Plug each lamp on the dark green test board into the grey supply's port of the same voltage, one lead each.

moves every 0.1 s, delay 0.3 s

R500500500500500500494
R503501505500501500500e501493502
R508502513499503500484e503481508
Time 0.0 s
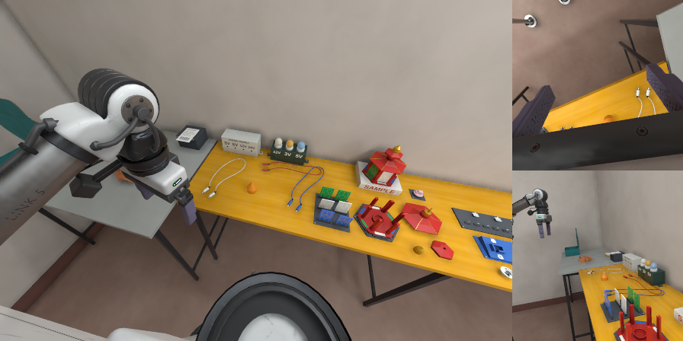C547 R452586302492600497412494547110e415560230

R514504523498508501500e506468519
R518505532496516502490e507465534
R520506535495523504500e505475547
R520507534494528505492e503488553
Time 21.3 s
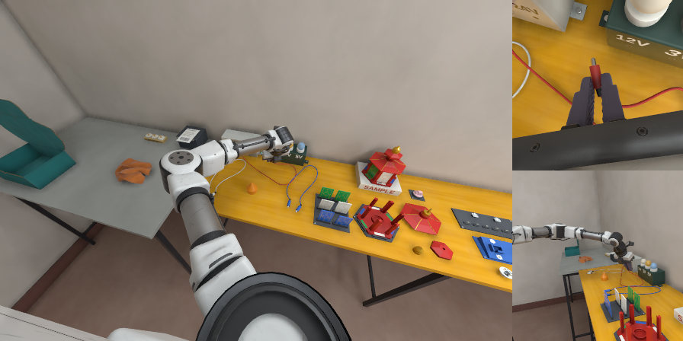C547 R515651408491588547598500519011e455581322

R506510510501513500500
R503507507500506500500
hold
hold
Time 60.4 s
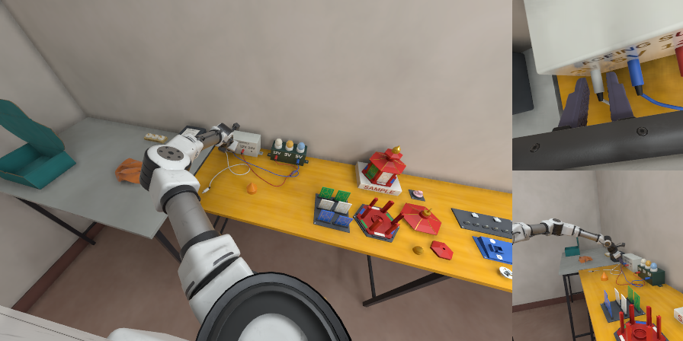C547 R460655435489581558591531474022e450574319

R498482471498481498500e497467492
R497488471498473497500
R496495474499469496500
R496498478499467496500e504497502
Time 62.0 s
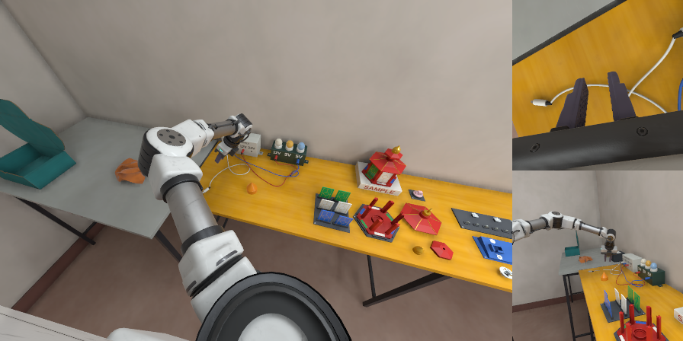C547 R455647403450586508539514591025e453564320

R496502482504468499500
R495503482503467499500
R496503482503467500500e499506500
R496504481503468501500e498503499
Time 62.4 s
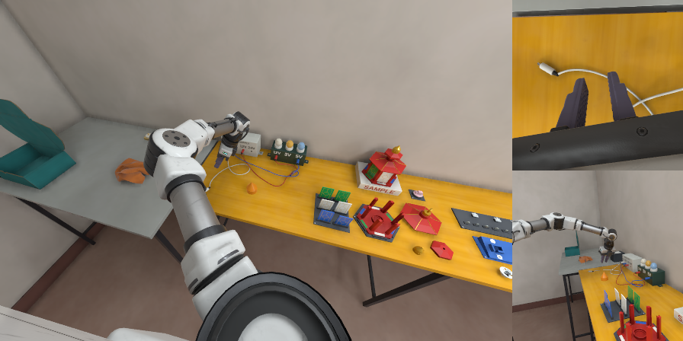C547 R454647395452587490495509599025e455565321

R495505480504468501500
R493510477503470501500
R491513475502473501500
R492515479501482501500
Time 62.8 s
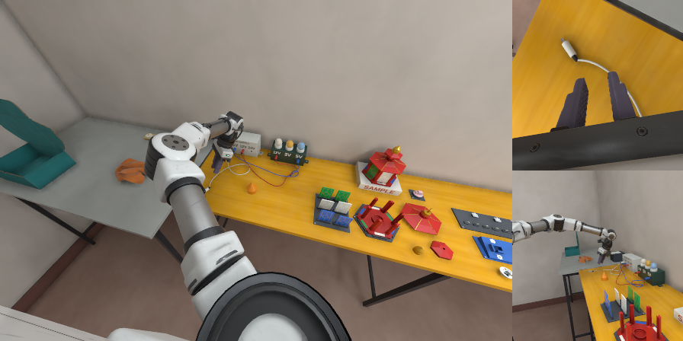C547 R452648389459588475456505590025e454568321

R492513485501490501500
R496509492
hold
hold
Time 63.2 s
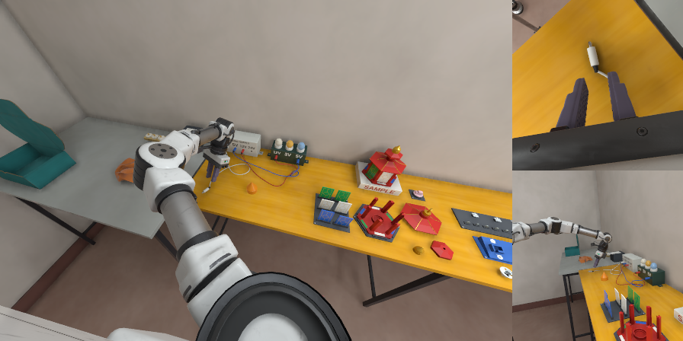C547 R449653379469588465425500567025e448571317

hold
R496505496
R493510492e495501497
R490515488e492500493
R490515488e491504493
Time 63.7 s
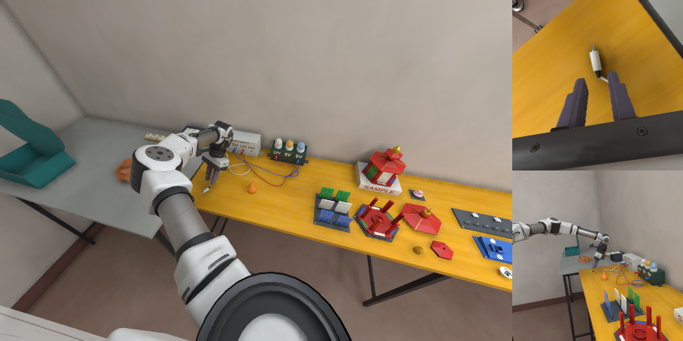C547 R448655377469588465424500565025e447572316

R492513491e493504494
R496510495e497504498
R499505499
hold
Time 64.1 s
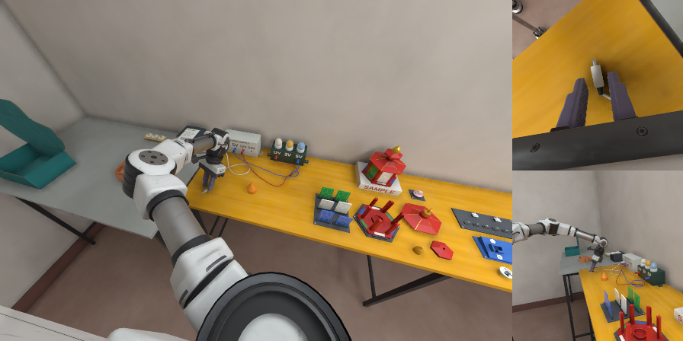C547 R444661373470588465424500565025e444572314

hold
R499501500500500500475
hold
hold
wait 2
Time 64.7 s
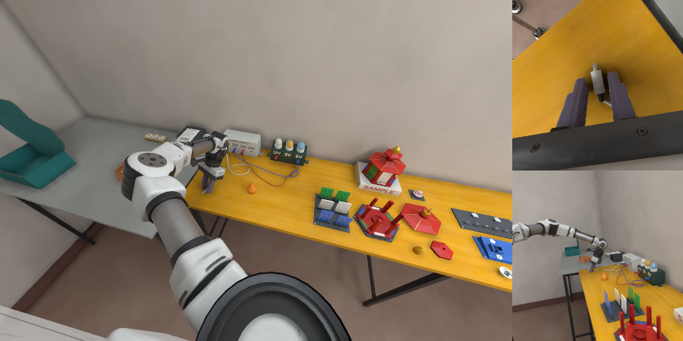C547 R443663372469588465424500565025e443574313

hold
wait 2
R502492501
R505482505500501500500
R513470513500504500500
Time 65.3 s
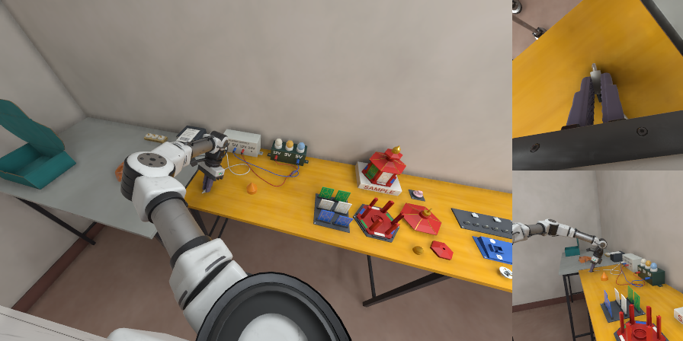C547 R443663372469588465424500565010e443574313

R522465520499508500500
R529467525500516500500e521482515
R532474526500524501500
R532482523500529501500
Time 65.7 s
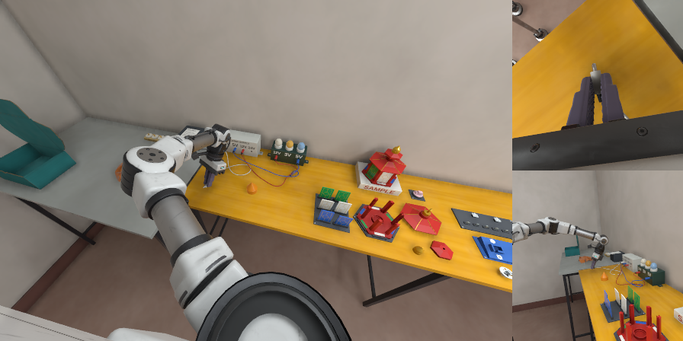C547 R447655376468588466427500568010e444571314

R530488520500531500500
R528492517500532500500e509487503
R529494515500532500500e508487502
R530496513500532500500e506489501
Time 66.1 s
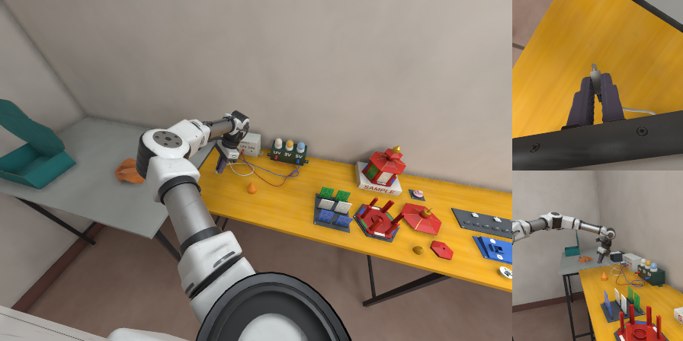C547 R459645385458588478454500589010e452564319

R530497512500532500500e503490499
R530498511500532500500
R530499511501532500500
R531500510501532500500
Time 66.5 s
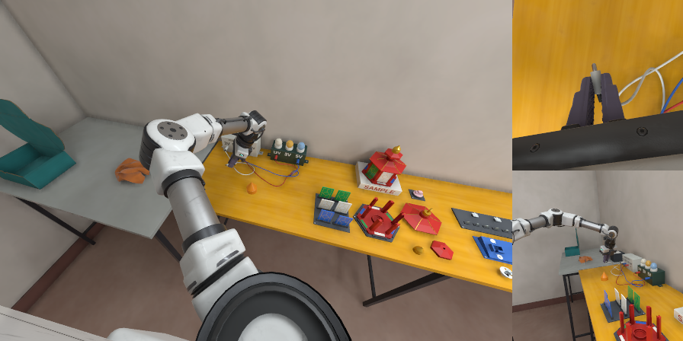C547 R471642392452588499498500600010e455559320

R531500509500532500500e500494498
R532501507500532500500e500494498
R532502506500533500500e498495497
R532502506501533500500e497499498
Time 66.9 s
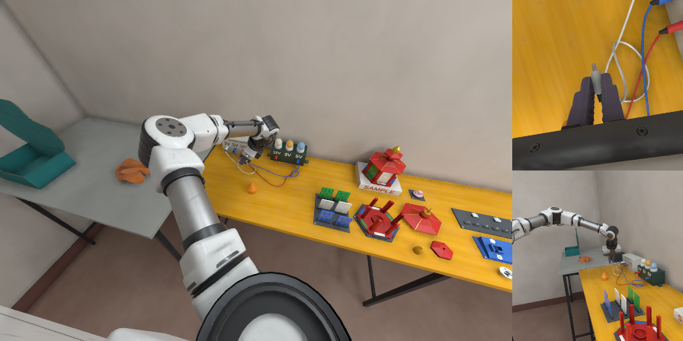C547 R484642396457588521543500590010e456557320

R531502506501532500500e496499497
R531502505500532500500e497500498
R532503504500532500500e496502498
R532503503500532499500e495504498
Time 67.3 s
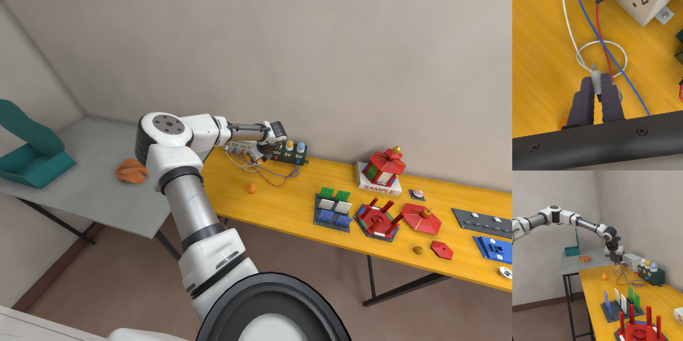C547 R497643399470587538579500561010e456555319

R533505502501532499500e496505499
R536506502501532500500
R541509502500531500500
R544514505500526500500
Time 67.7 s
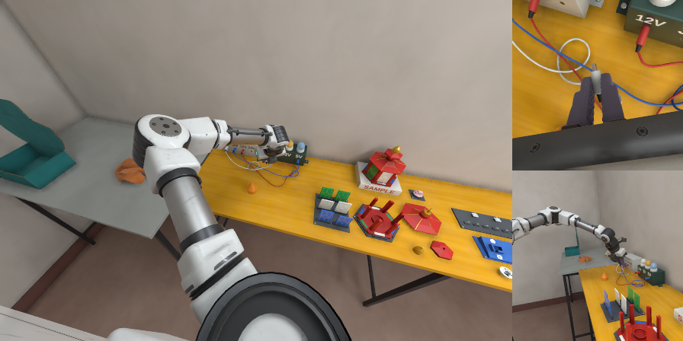C547 R510644400490588547598500520010e454556319

R542518509500520500500
R531519510500512500500
R516515511
R506508508501501499500
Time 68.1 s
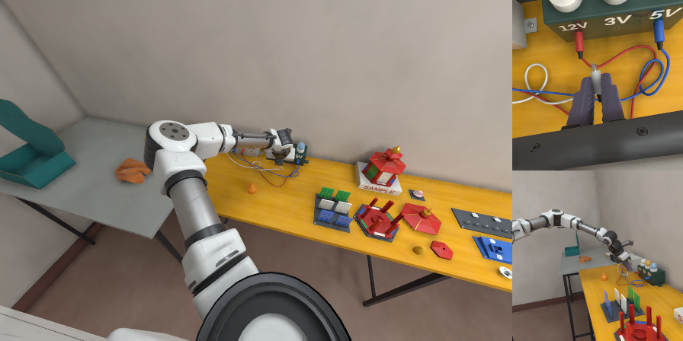C547 R525647402508587548599500484010e456561321

Re504499502
hold
hold
hold
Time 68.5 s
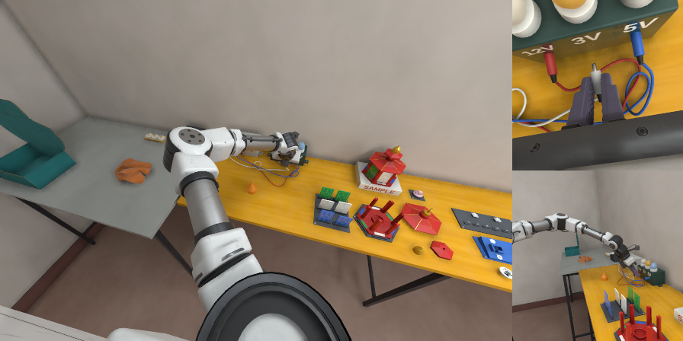C547 R533654405513587547596500473010e462567325

R501502504498500501500
R502505508496501501500
R503505510
R502503510498500501500
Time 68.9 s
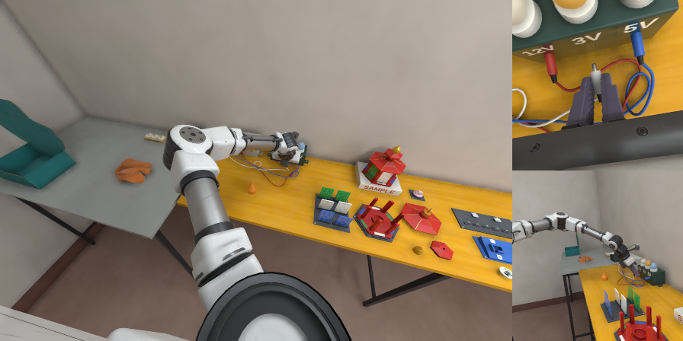C547 R533654406513587547596500473010e462566326

R502500508
R502500507
R502500507
R502500507
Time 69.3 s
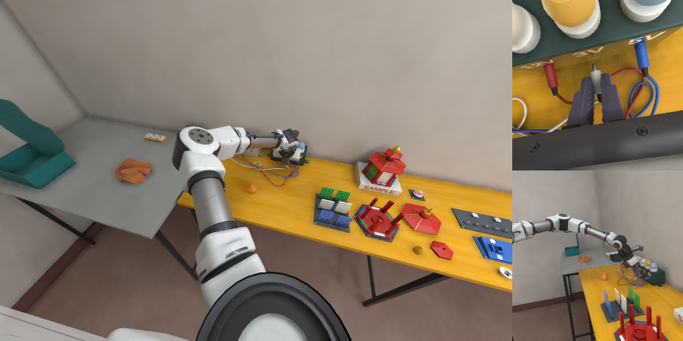C547 R534655410512589543596500472010e466568327

R502500507
R502500508
R502500509
R502500510
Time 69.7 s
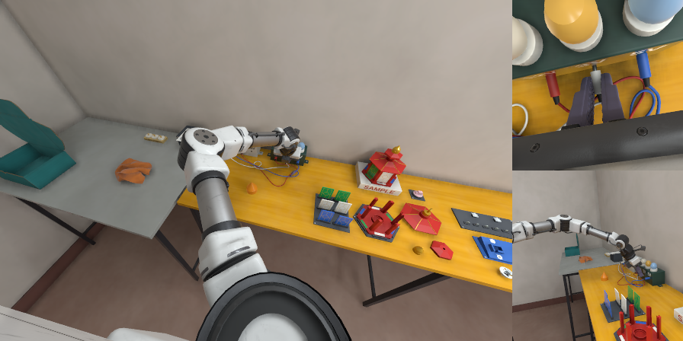C547 R535655412512590543596500472010e468570329

R502500509
hold
hold
R501500504
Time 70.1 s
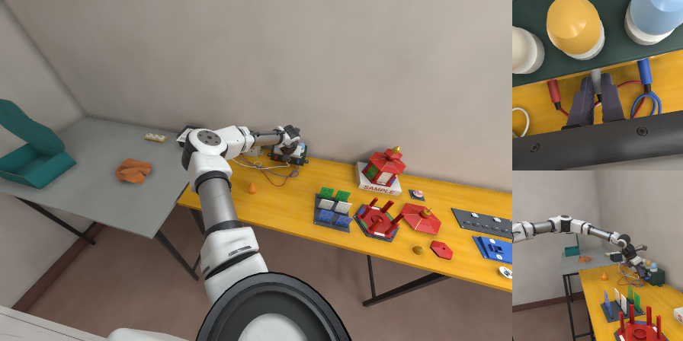C547 R536655414512590542596500472010e470571330

R500500502
R500500500
R499500499
hold
hold
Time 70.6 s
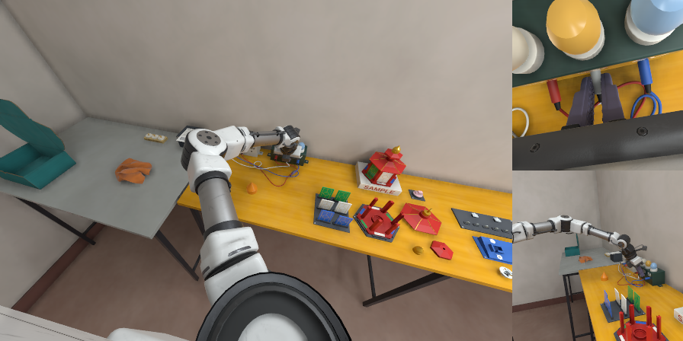C547 R536656414512590543596500472010e469571329

R500500499500500500512
hold
hold
hold
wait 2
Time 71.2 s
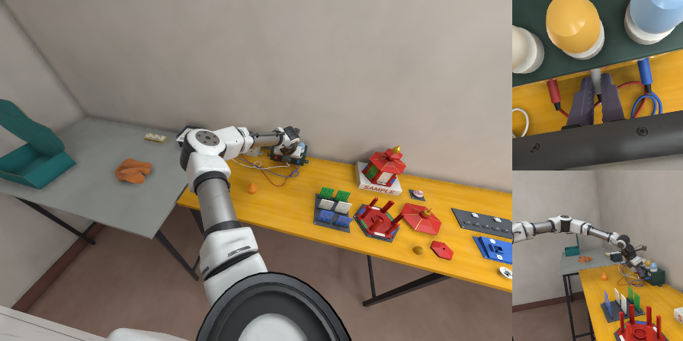C547 R536656414512589544596501472010e469571329

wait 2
R499492496
R497483492500500500505e493484495
R496470487e488476491
R495462482500500500527e485471488
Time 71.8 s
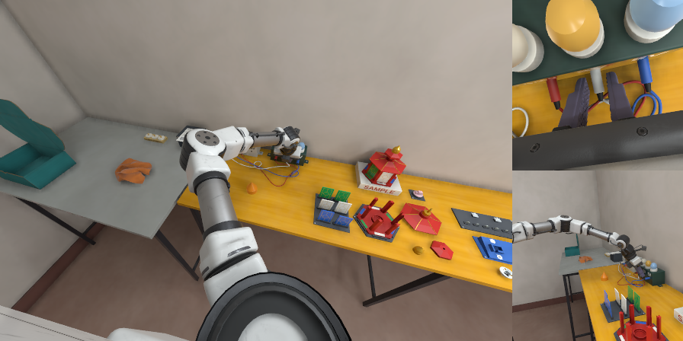C547 R535656413512589543596501472022e469571329

R494455479501500499500e482467484
R493452478502500499519
R493452477502500499500e478476480
R493453476502500499500e475487480
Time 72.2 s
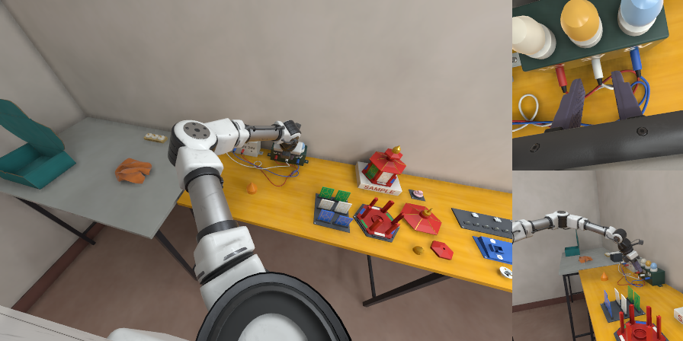C547 R534645408512589544596501472041e464562326

R493456476502500499500e474497481
R493460478e477497482
R495470482e483500487
R496481487500500500500e488506493
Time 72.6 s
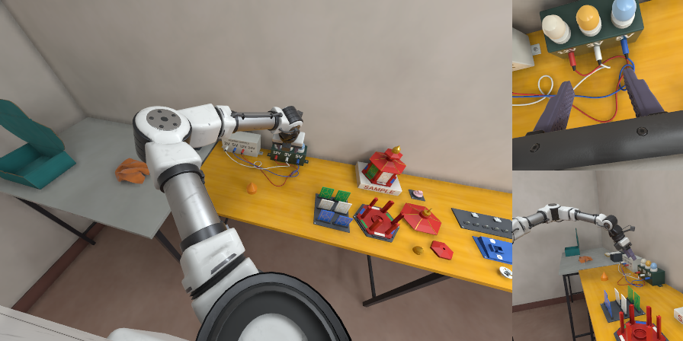C547 R531625399514588546596500472060e455552318

R498492493e493507497
Re497504499
hold
hold
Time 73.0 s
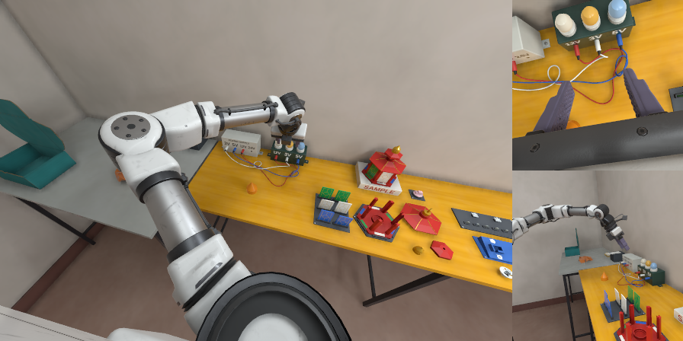C547 R529612391514587548596500472060e447552312

hold
hold
hold
hold
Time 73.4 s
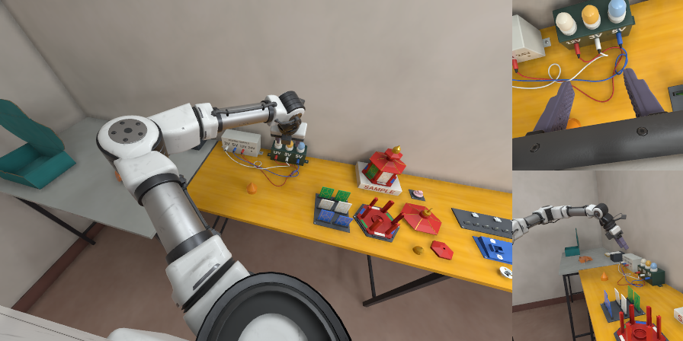C547 R529612390514587548596500472060e447553312

hold
hold
hold
hold
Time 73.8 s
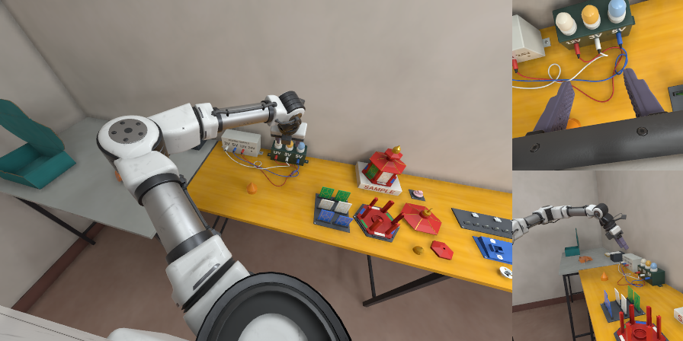C547 R529612390514587548596500472060e447553312

hold
hold
hold
hold
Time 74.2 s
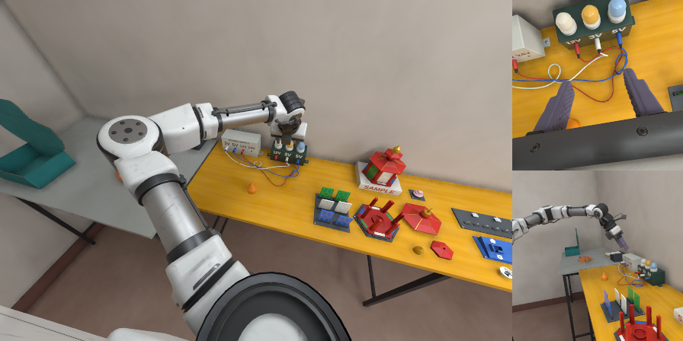C547 R529612390514587548596500472060e447553312

done
